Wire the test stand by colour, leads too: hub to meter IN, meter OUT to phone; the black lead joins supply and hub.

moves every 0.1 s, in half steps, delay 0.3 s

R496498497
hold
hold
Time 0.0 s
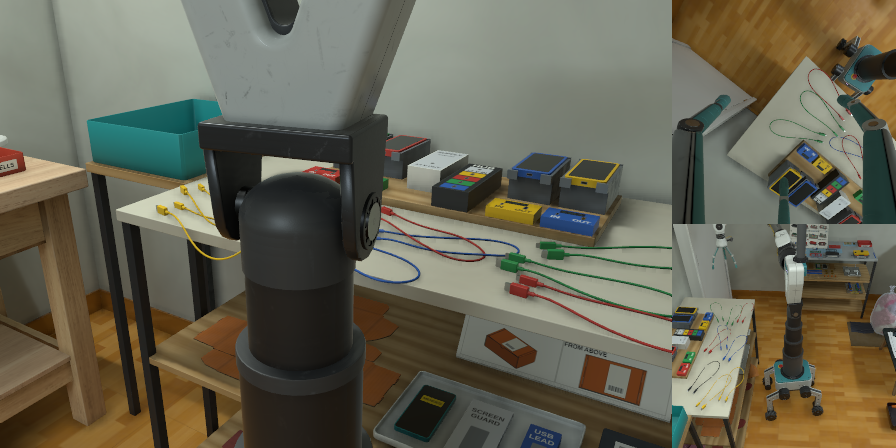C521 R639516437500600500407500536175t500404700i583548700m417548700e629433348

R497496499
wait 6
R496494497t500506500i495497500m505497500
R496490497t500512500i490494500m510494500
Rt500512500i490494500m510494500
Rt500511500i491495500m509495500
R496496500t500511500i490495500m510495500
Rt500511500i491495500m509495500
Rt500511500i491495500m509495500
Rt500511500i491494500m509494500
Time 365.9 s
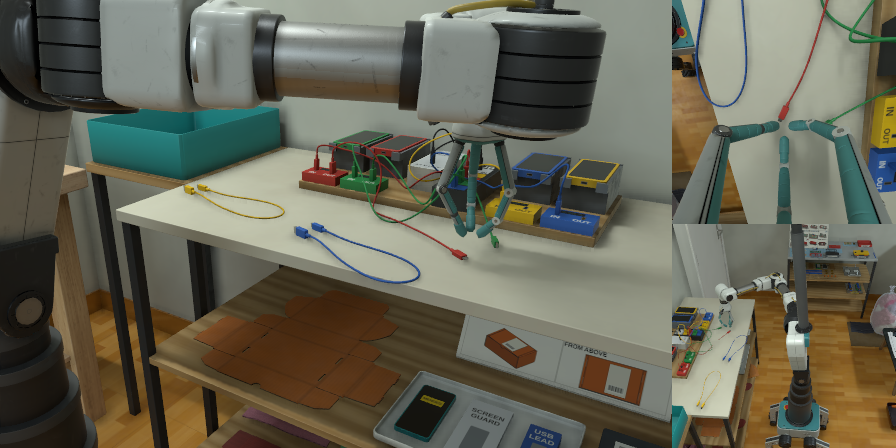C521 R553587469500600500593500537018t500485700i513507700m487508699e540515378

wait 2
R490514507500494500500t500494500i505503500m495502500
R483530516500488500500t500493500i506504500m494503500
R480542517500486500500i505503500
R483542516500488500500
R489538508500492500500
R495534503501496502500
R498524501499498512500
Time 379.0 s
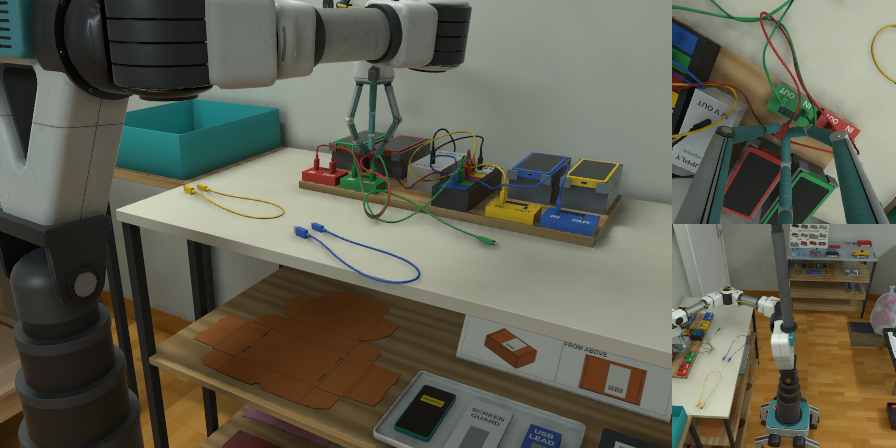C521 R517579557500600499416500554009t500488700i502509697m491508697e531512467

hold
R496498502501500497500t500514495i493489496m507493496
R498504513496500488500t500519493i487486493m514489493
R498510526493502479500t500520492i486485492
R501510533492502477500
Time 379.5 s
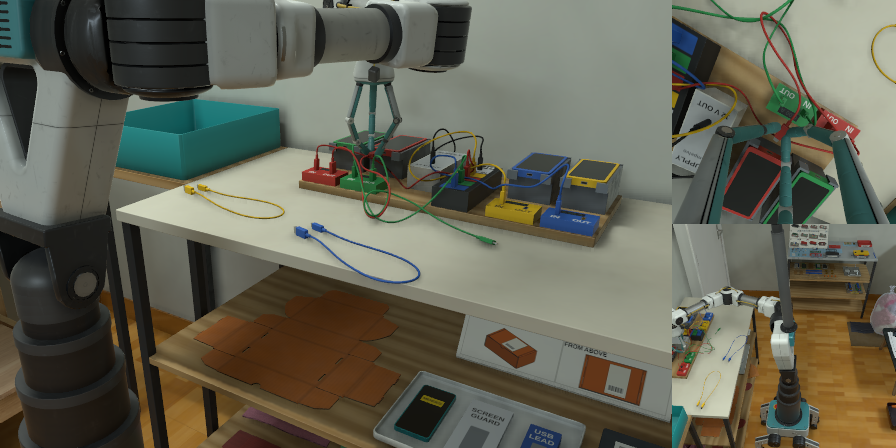C521 R517579557500600499416500554009t500488700i502509697m492508697e531512467

R503506532495502482500m514489493e460492544
R506502520497502490500
hold
R500498500
hold
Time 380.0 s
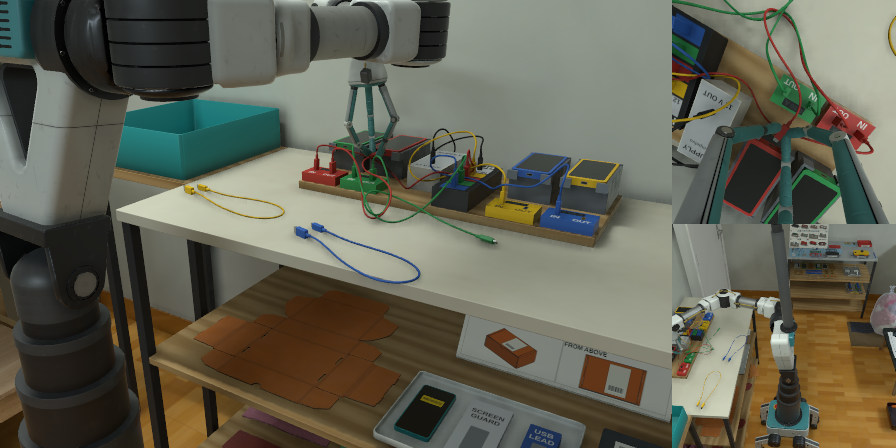C521 R519580562512599495417512554008t500489699i501509697m492508697e525511474

hold
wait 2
R497498499498498501500
R499498498495496503500
R499498498495496503500
hold
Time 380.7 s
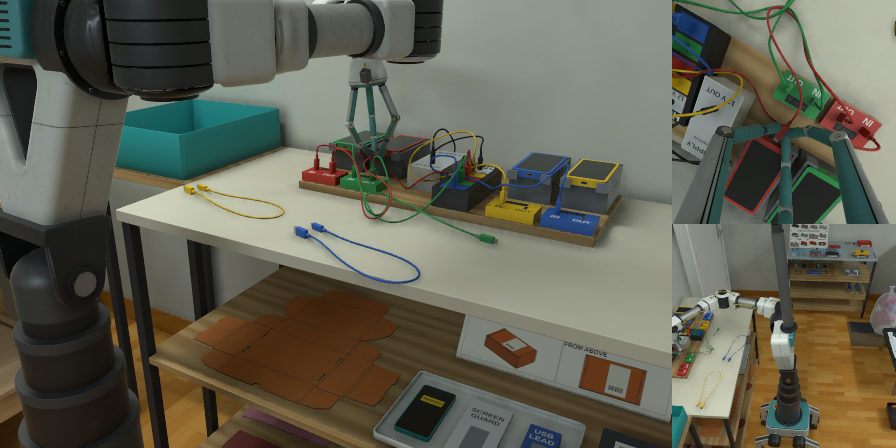C521 R520581563513599495417514555008t500489699i501509697m492508697e523510476

R499498503
R501498506
R501498506
R501498506
hold
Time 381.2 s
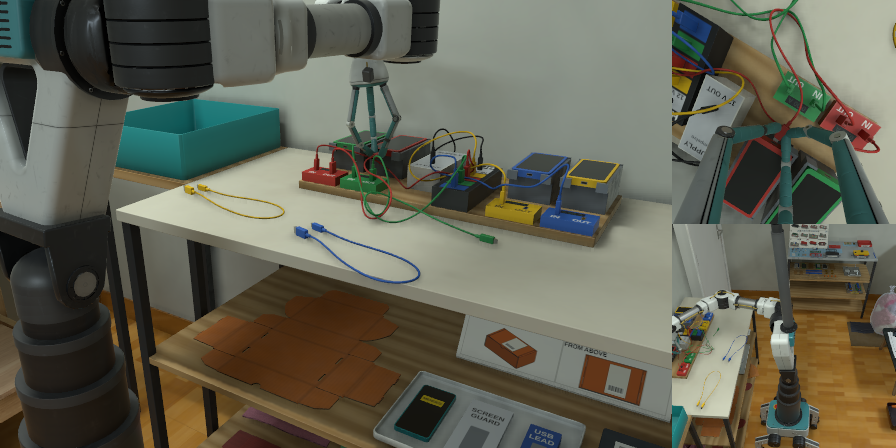C521 R520581563512599492416514553008t500489699i501509697m492508697e522510477

R502498504
hold
hold
R499498503
hold
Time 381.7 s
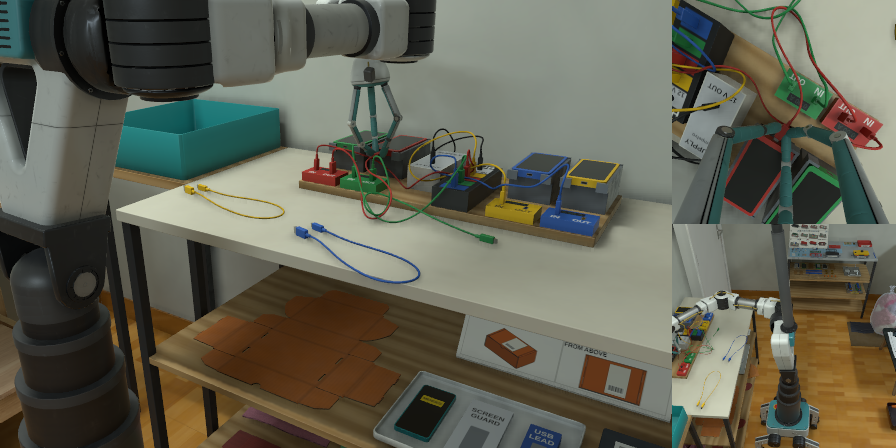C521 R521581564512599492416514553008t500489699i502509697m493508697e521511478

hold
R500498504t500521492i484482490m514487493
R502498508m515487493
Ri483482490
Ri483483490
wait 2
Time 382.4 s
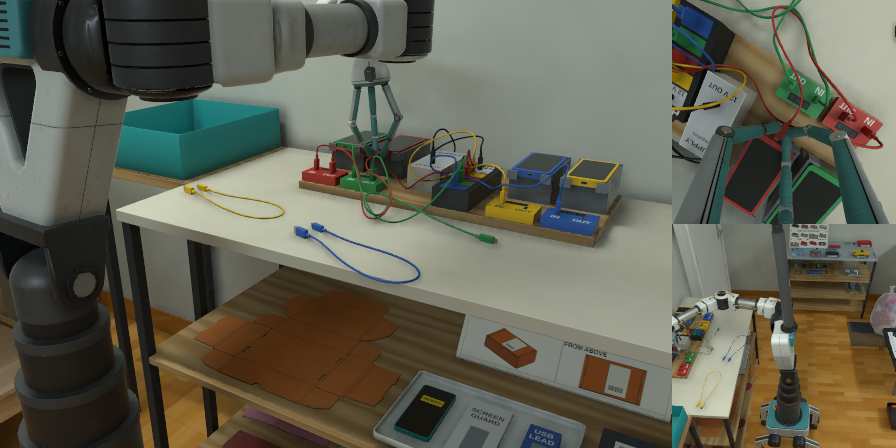C521 R521581565512599492416514553007t500489699i502509697m494508696e521511478

R503498505t500525490i478480487m519484490
R504498507t500526489i477480486m520484489
hold
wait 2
R502500508t500527489i476480485m520483488
hold
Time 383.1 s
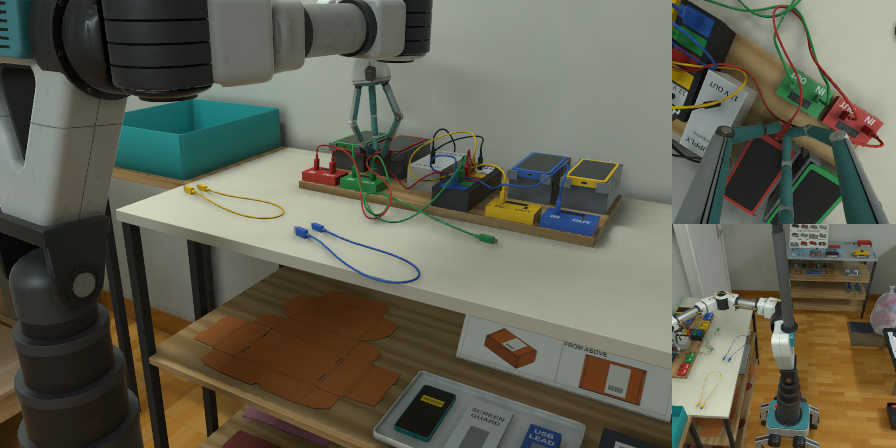C521 R521581565512599492416514553007t500489699i502508697m495508696e520511479

R502500508
Ri477480486
hold
Ri476480486
hold
hold
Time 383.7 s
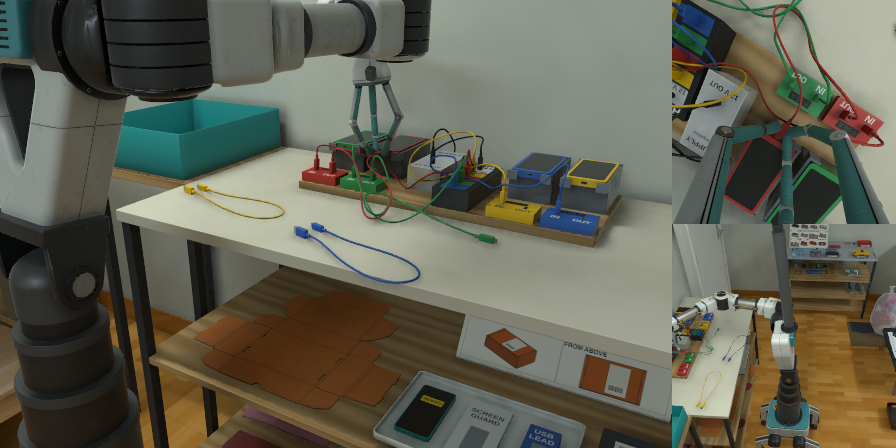C521 R521580565512599492416514552007t500489699i503508697m496508696e520511479

R505500509
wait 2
R503500510i476480486
hold
Rm518483489
Rm518483489
hold
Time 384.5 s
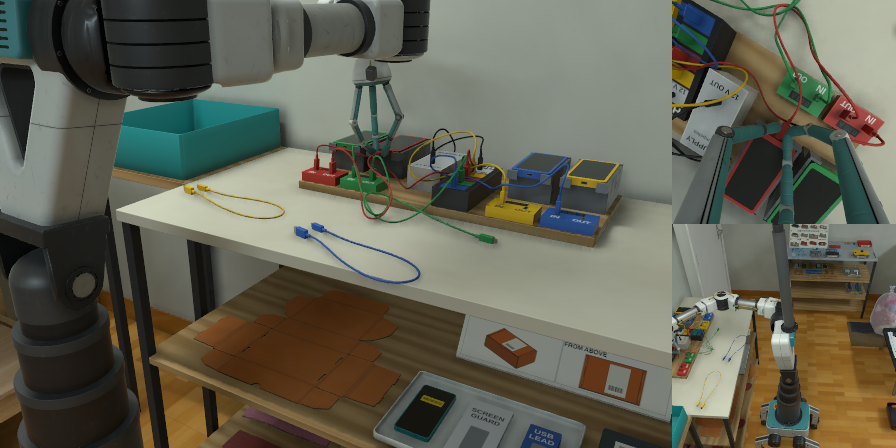C521 R521580565511599492416514552007t500489699i504508697m497508696e519511480

Ri474480485m518483489
hold
R502500508
R503500510
hold
Rt500529488
R498498501
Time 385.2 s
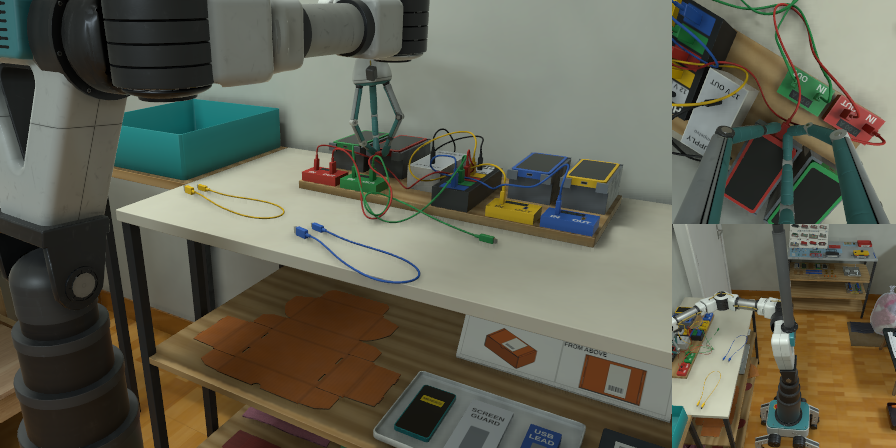C521 R521580566512599492416514552007t500489699i504508697m497508696e519511480

R495496494
R495496494
R495496494t500522491i480484489m514487492
Rt500507498i494494498m506495498
R495496496t500499500i501500500m501500500
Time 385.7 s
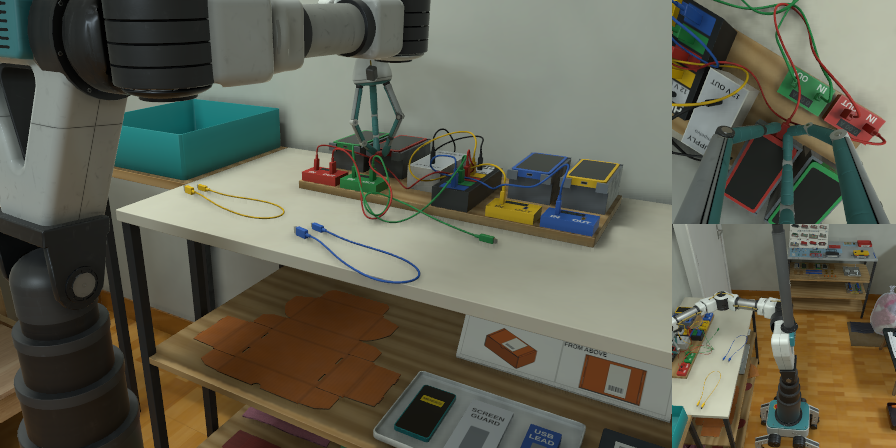C521 R521580565512599492416514553007t500489699i504508697m497509696e520510479

Rt500498500i502500500m500501500
Rt500501499i500499499m501500499
R494494492t500501499i500499499m501500499
R492490489t500497500i502501500m498501500
R489474488t500496500i503501500
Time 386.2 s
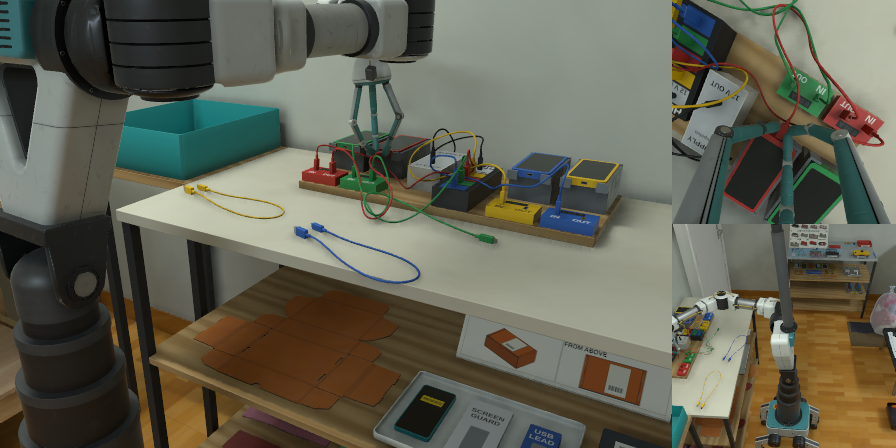C521 R521580565512599492416514553011t500486700i506510698m495510696e521510478

R490458489m500500499
R494446492t500493500i509502501m491502502
R495438494t500491500i512503502m486503503e498468501
R495426496i511503501m487503503e495460503
R496416497m492501502
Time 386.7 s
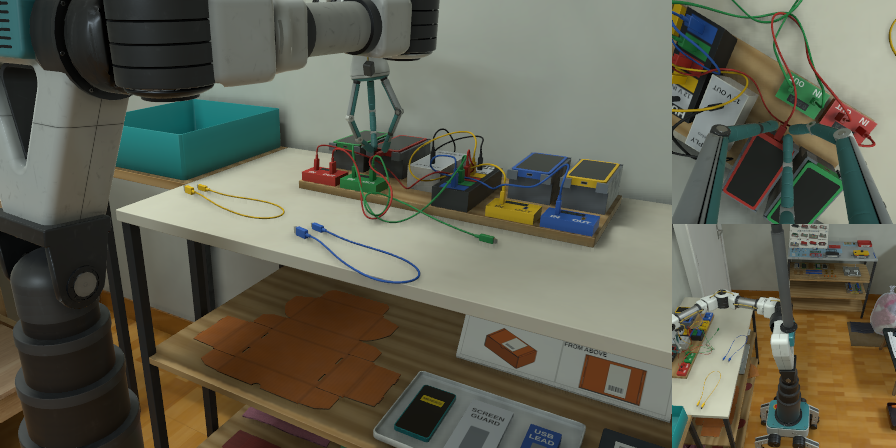C521 R520577563512599493416514553016t500483699i509511698m494510696e522509477

R495422498i503500500
R495438498m498500500
R497462499
R497482499m499500500
hold
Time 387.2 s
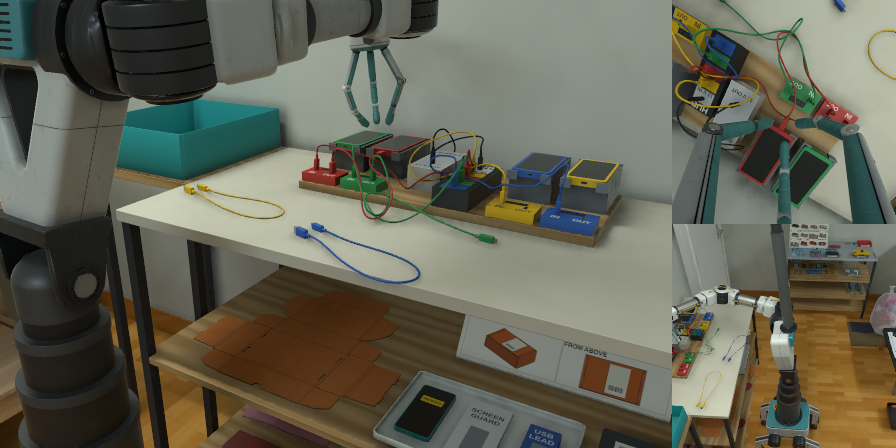C521 R520561563512599493416514553038t500474699i522514699m479513700e522501477

hold
hold
R517500468502516499500t500505500i496497500m505497500
R540504438504532500500t500511500i491495500m509495500
R564508403507550501500t500507498i492495498m509495497e585510404
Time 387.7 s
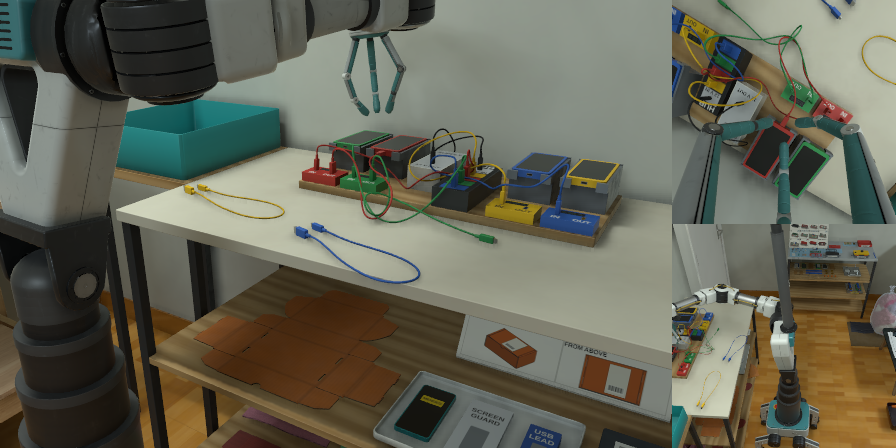C521 R520557563512599492416514553039t500474699i522513699m477513699e521498477

R578512385510560502500t500501500i500500501m501500500
R582514376510566502500t500502501i499499501m501499501
R583514373508568503500t500509498i489494497m510494497
R583514373508568503500t500501500i498499500m501499500
R583512373508570503500t500504499i495497499m505497499e556518369
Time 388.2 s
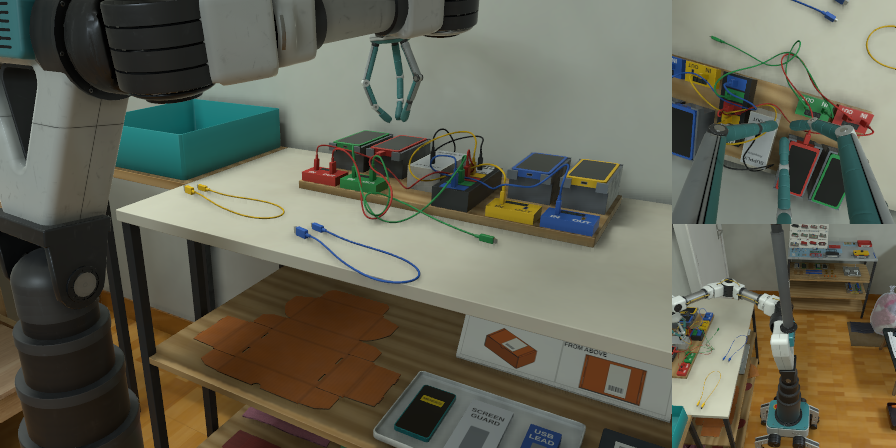C521 R531559546510599494436511576024t500481699i516509699m485509699e533500463

R583512373505570502500t500497502i505503502m495503503e544512369
R584512375505570502500e534512367
R584516375505570504500m497502501e525514367
R584522375505570504500
R581536379505572504500
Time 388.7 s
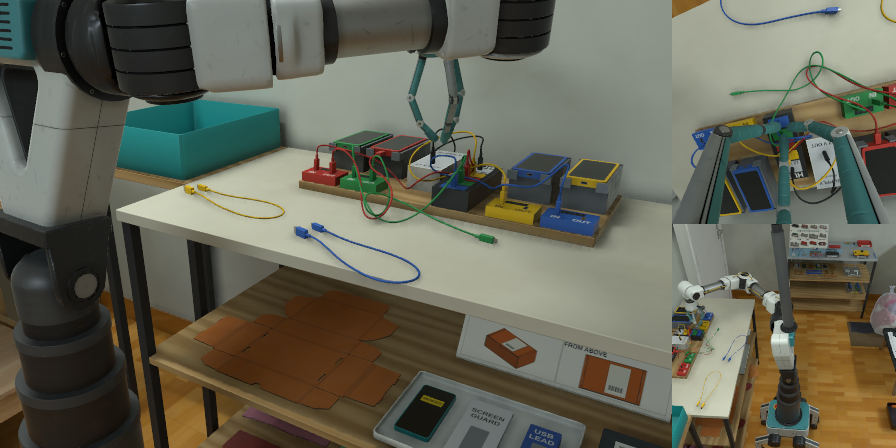C521 R551562515505600497489504599016t500486699i512507699m488507700e549504426

R573552390505570504500
R552576419504560503500
R532592449501548502500
R513590477501532502500
R503572492501522502500
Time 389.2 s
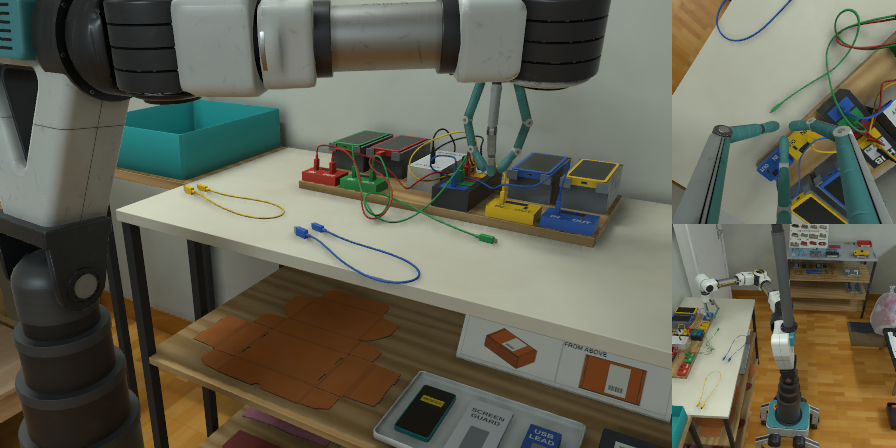C521 R567572490501600500541500591018t500485700i513508699m487508700e550510400

R498542496
R497518499
hold
hold
hold
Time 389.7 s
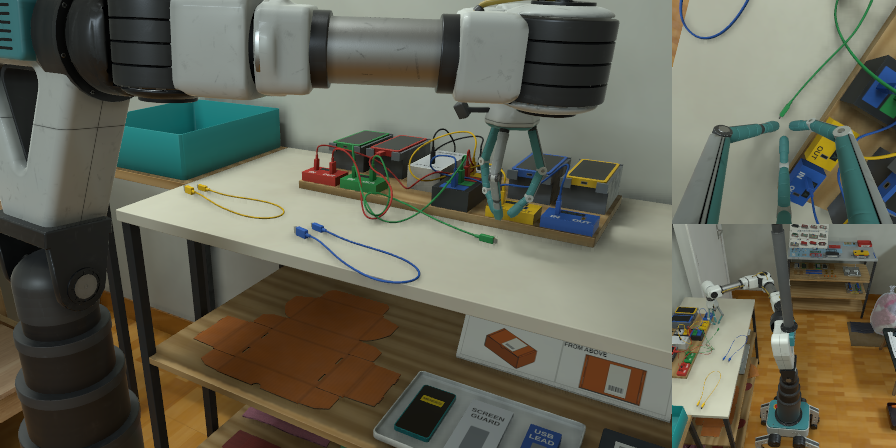C521 R569587487499600500555500583018t500485700i513508699m487508700e550514397

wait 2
R493506508489504506500e502496535
R490518516480508513500
R488528524473510517500
R487532523473508517500
R490530515480506513500
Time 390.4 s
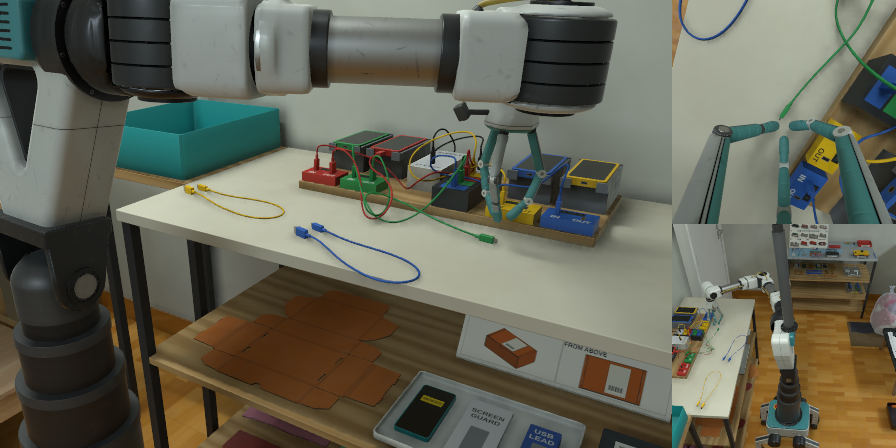C521 R569588487497600497556504583018t500485700i513508699m487508700e550514398

R491530509487504509500
R495526503
R496518502496502502500
R496508497496500502500
R493502495495500503500
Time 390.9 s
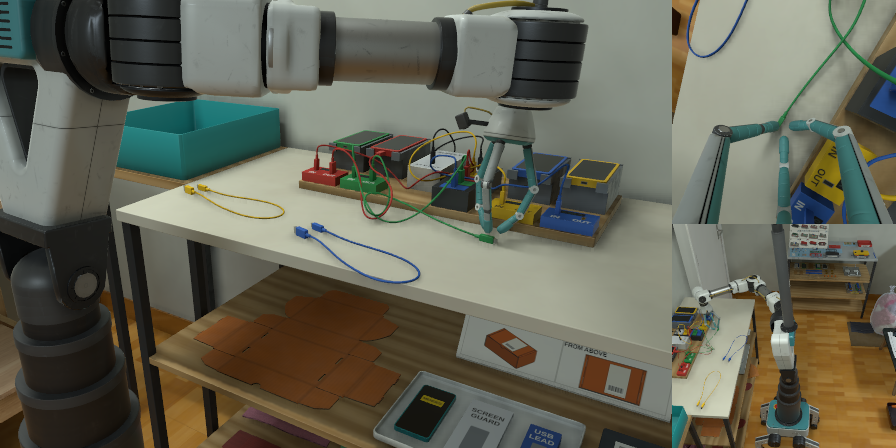C521 R566595490486597481559523577018t500485700i513508699m487508700e550516414

R490502489500500500500
R488502486506500495500t500499500
R486502482512500489500
R485504481516500487500
R486504482519500485500
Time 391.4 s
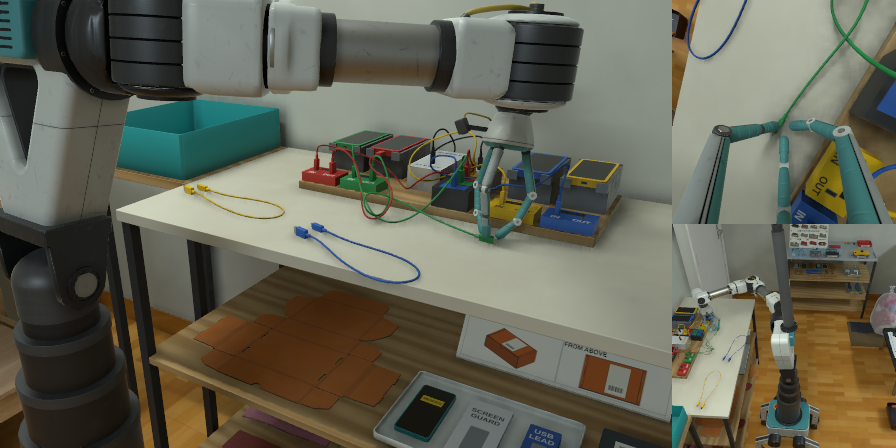C521 R566597490485597480559525577017t500485699i513508699m487508700e550517417

R487504484523500483500
R488502486523500483500t500501500
R489502488519500488500i500499500
R495504494507500501500m499499500
R499506498496500513500
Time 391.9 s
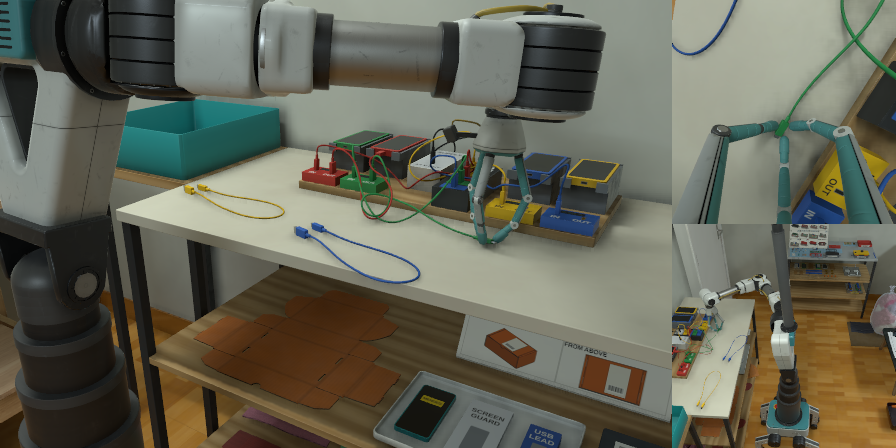C521 R564598487497600495561506579019t500484700i513509699m487508699e550517400

R499506503
R498506501494500510500
Ri497498501m502498501
hold
hold
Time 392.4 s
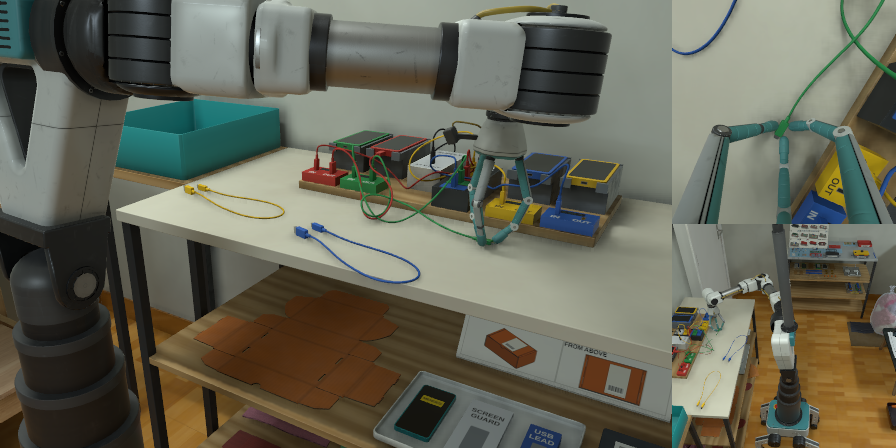C521 R564598487494600496561507579018t500484700i512508699m487508698e550517399

Ri496497500m499501501
Ri495496500
hold
Ri495496500
Ri495496500
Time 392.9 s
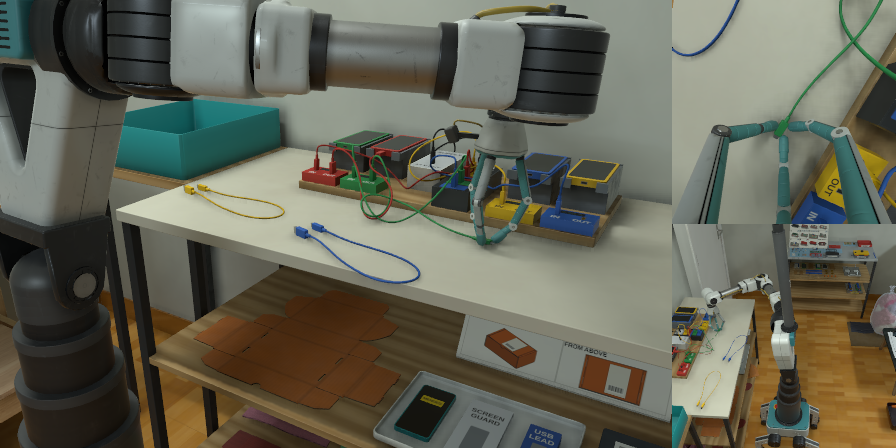C521 R563598487493600496561508579016t500483700i511507700m488507699e550517400

Ri499499499m500500501
Rt500508497i494495497m507496498
R496508497t500514495i487492494m514492495
Rt500517494i482488492m517489493
Rm511491495
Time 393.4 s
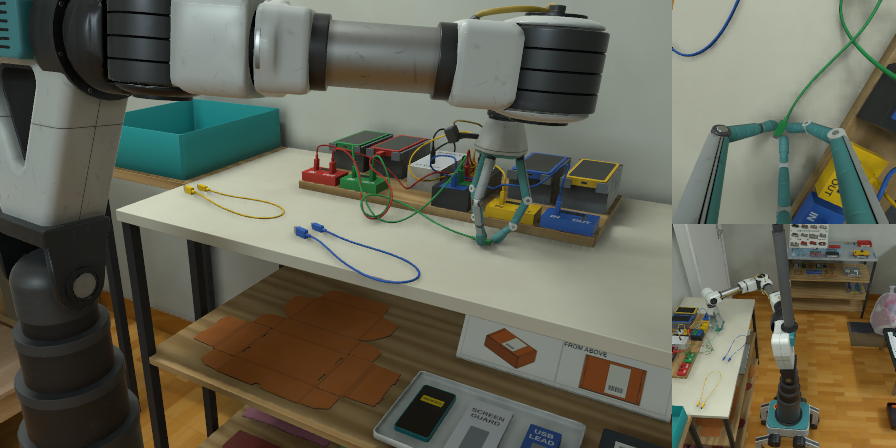C521 R564598487493600496561508579013t500483700i507505699m489507699e550517400

Rt500517494i487488494m508491496
Rt500516495
Ri489487494m508491496
hold
Ri489486495m508490496
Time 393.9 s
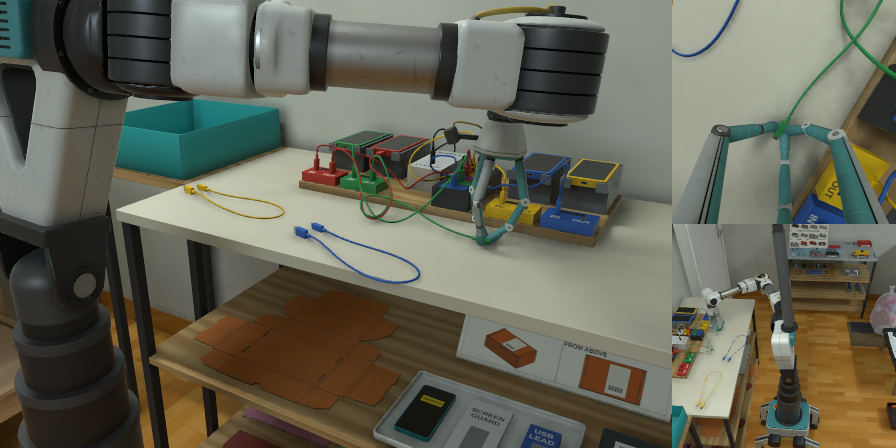C521 R563599487492600496561508579006t500485699i503505697m494505697e550517400

hold
Ri490485495m507490496
hold
R498490496500496500500
R497456499500488500500i492485495e501482497
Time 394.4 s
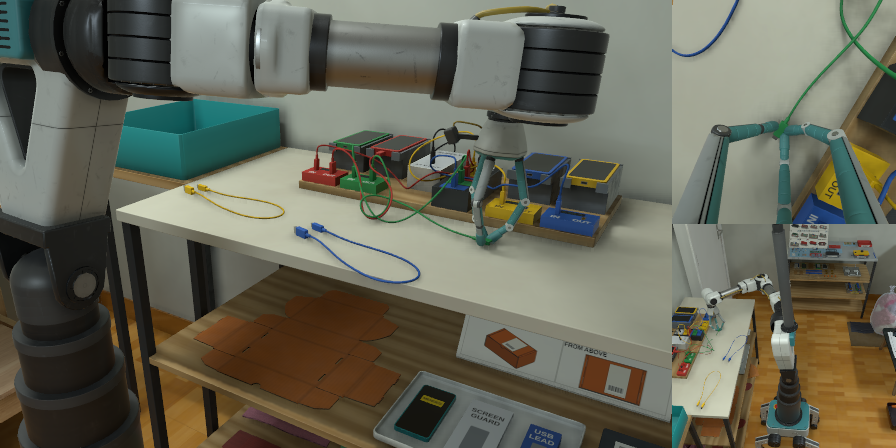C521 R563599487492600496561508579006t500484699i503505697m494504697e550517400

R494416505504474498500
R490378515506452499500
R483366520506432499500
R479370529506420499500t500517494i493484494m506491496
R472390542506414499500
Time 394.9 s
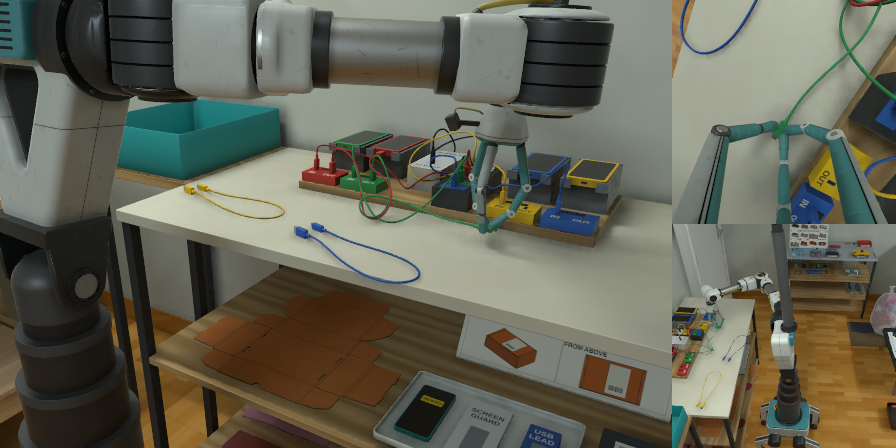C521 R563587488493600496548506587006t500484699i503504698m494504697e550513399

R462416561505412497500e500472561
R451442580504412498500e498478578
R444466595504414498500i494484495m505491497e494484589
R439486604504414498500
R439504604505412497500
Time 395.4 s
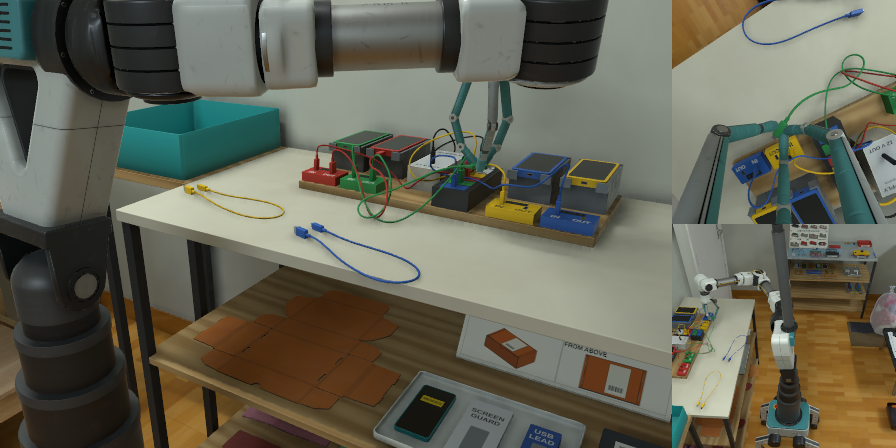C521 R557565499497600498486502599006t500484699i503504698m493503697e551507410

R444526595505416497500
R455558573503424496500
R470580547503438496500
R484582522504454498500e498532513
R492564506502472499500
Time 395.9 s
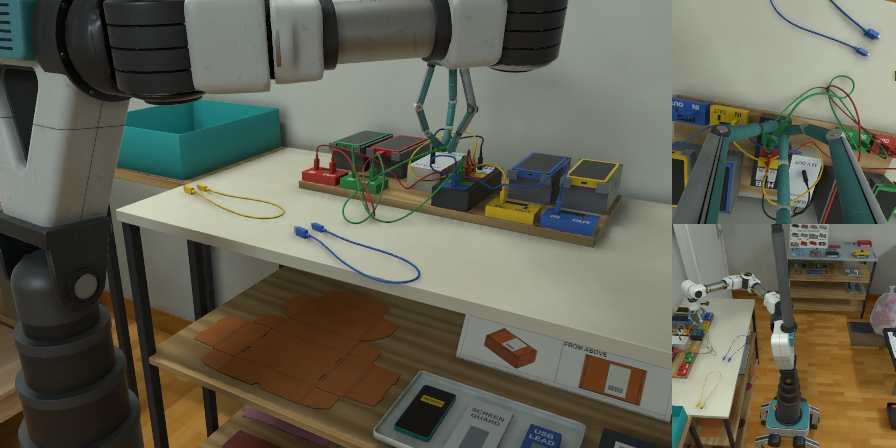C521 R546568520499600499430500571006t500483699i503503698m493503697e548508430

R497534499502486499500
hold
R497500499t500518493i495485495m504490497
hold
hold
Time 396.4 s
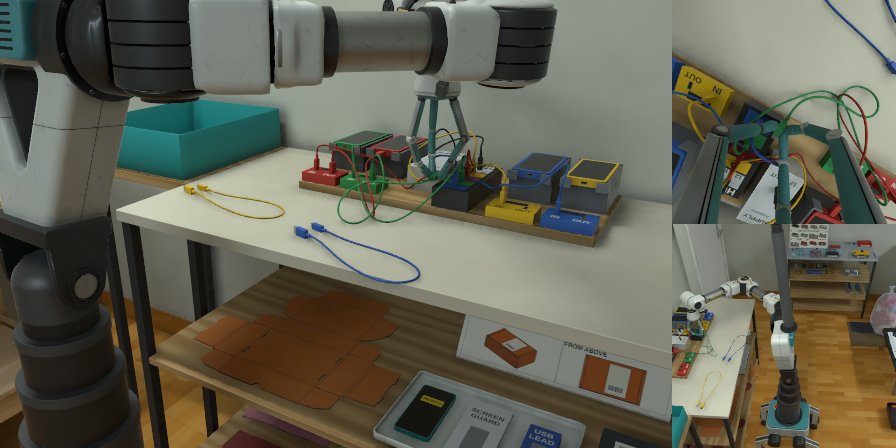C521 R544581523500600499416501554006t500483699i503503698m493503697e548512432

hold
hold
hold
R496506500
R496514500
R496518500
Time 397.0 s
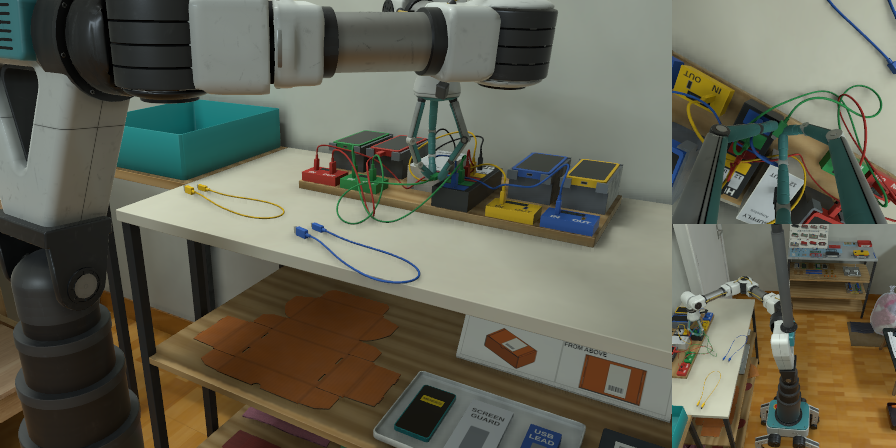C521 R544581523500600500416500554006t500483699i503503698m493503697e548513431

R496516500t500517495i487490493m514494494
hold
hold
hold
Rt500515495i489490494m511493495
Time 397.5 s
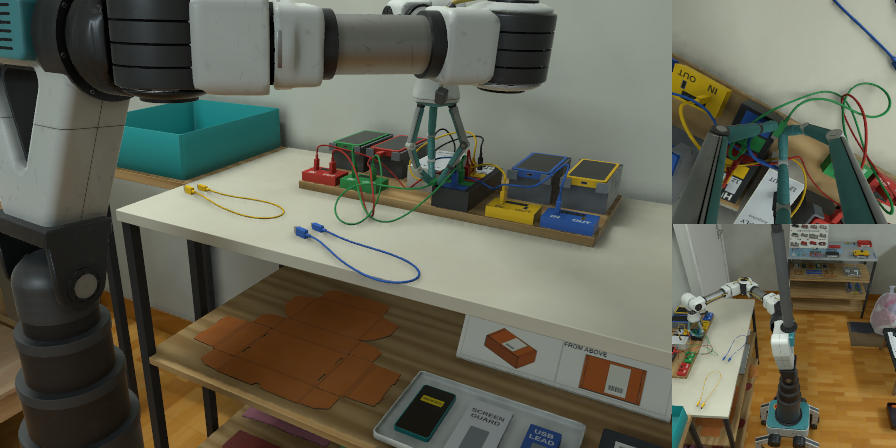C521 R544584523500600500416500554006t500483699i502504698m493503697e548514431

Rt500512497i492492496m508495497
R494502501495500491500t500511497i494493496m506496497
R492506502489500483500t500509498i495493497m505497498
R490508503485500476500i496493498m504497498
R490508503485500476500t500508498i497494498
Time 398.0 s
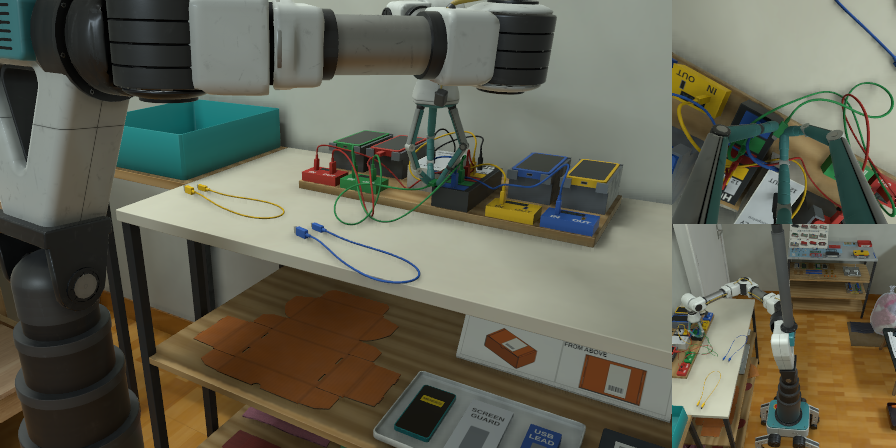C521 R544584523501600500416501554007t500484699i502505698m493504698e548514432

R492506502489500483500t500507498m503497499
Ri498494498
R497504499498500496500m503498499
Ri498495499
hold
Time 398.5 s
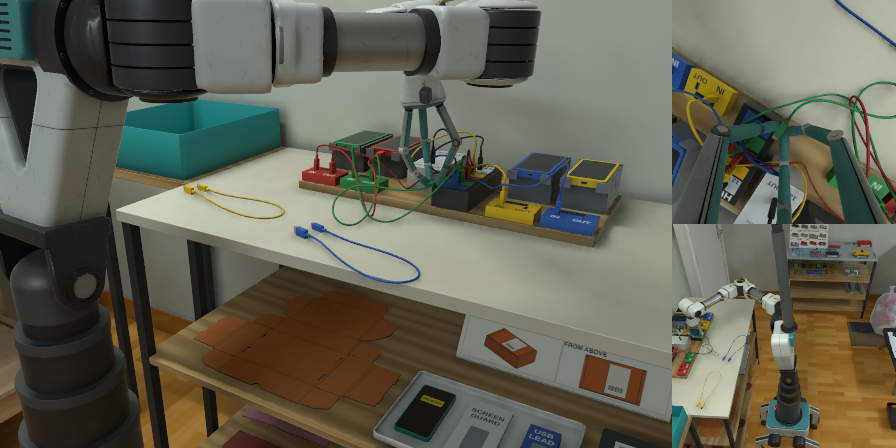C521 R544585524515598491417517553008t500484699i502506698m492505698e546513439

R499502498
Rt500506499m502498499
Rt500508498i496493498m505496498
R497500499t500515495i487488493m513491494
R497498499t500523492i479484488m522486489
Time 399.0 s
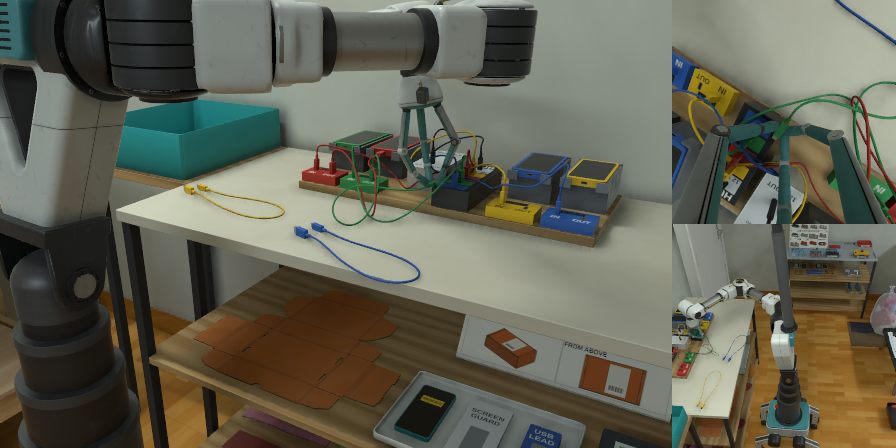C521 R544585524516598490417519553008t500484699i502506698m492505698e546513440

Ri479484488
Rt500523492
Rt500522492
R499500498
Rt500521492i482484489m520488490
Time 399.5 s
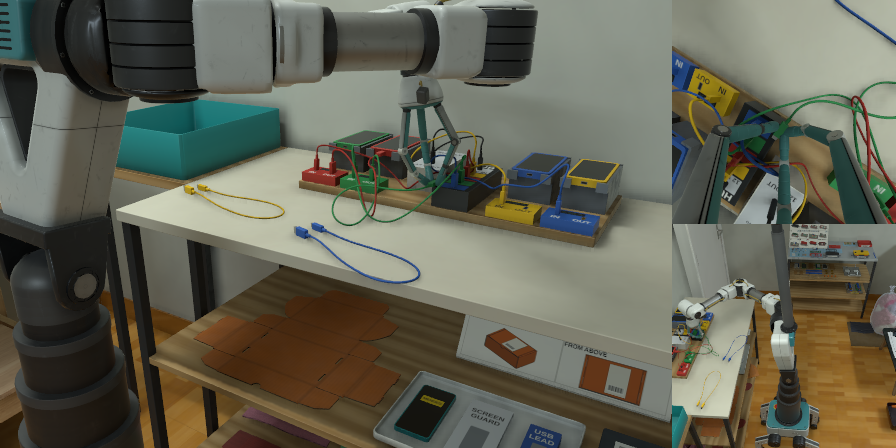C521 R544585524516598490417519553006t500485699i501505697m493505697e546513440

R499496498
R497472499
R497442499
R496402500501500502500
R488384506e495448507
R459404535503500505500i481483489m521487490e484454533
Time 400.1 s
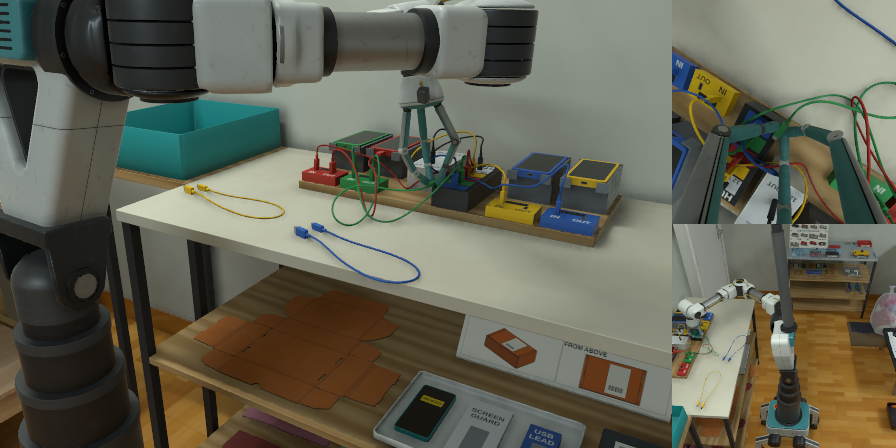C521 R544584524516598490417519553006t500486699i501506697m493505697e546513440

R425440568504500507500
R398478594505500509500
R387498607505500509500
R383508609507500510500e442506600
R382510607507500510500e436506597
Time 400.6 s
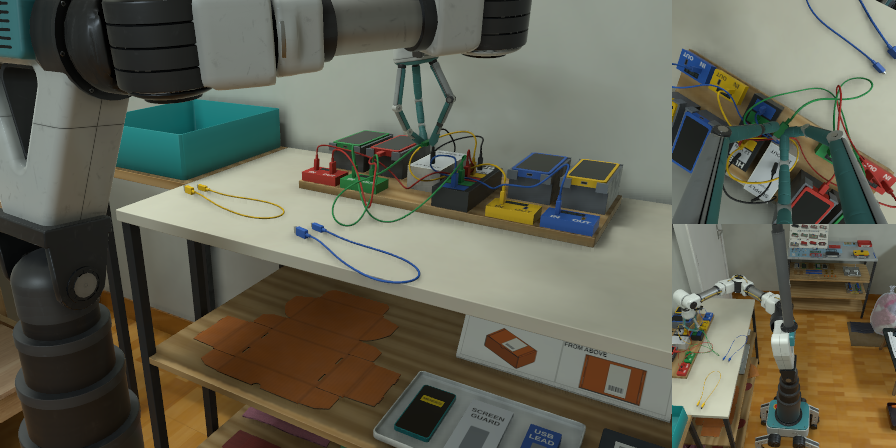C521 R536564531513599492417515553006t500486699i501506697m493505697e541504450

R382512607507500510500e429506593
R384514606507500510500
R394526599507500510500i482483489m520488490
R408540584506500508500
R440554554505500506500
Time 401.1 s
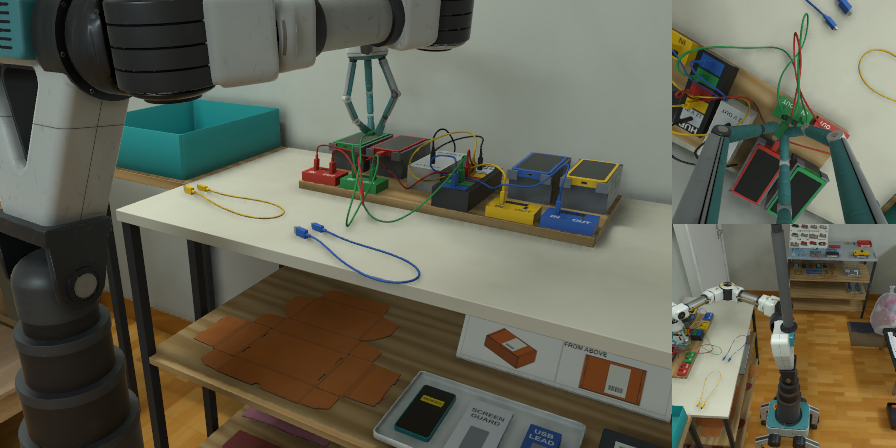C521 R511567556505600496416507554006t500486699i501506697m493505697e526505472

R467556528505500504500
R490540507
hold
hold
hold
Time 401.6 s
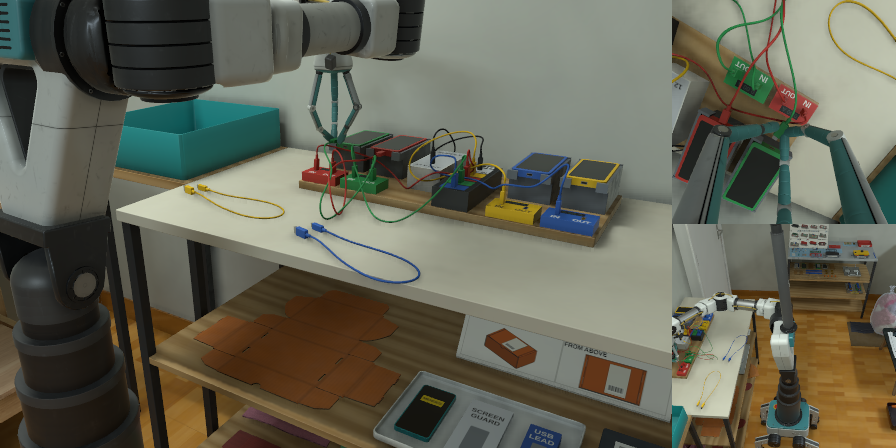C521 R496576571501600499416501554006t500486699i501506697m493505697e517510482

hold
R497498499
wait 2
R499506516496498493500
R501514531494498488500
R502514538493498486500
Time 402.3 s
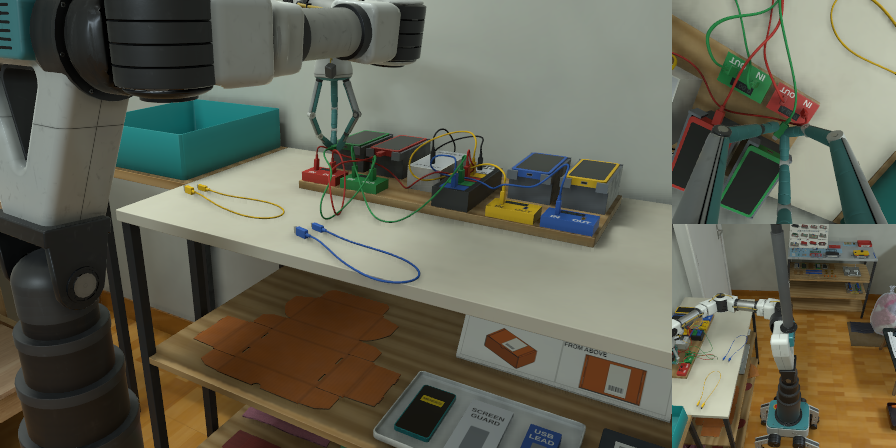C521 R496578571500600500416500554006t500486699i501506697m493505697e518512481

R503508532494498489500
R505502518i483483490
hold
hold
R497498499
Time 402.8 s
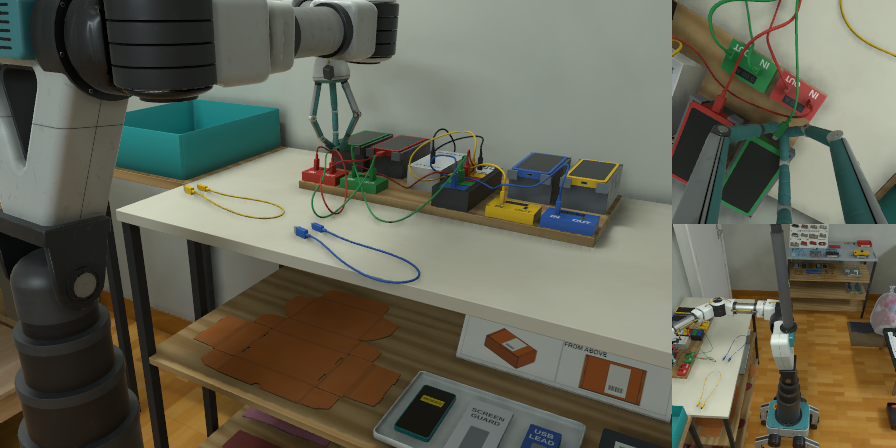C521 R498581577507600496415508552006t500486699i501506697m493505697e509512488

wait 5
R496498497
hold
hold
hold
hold
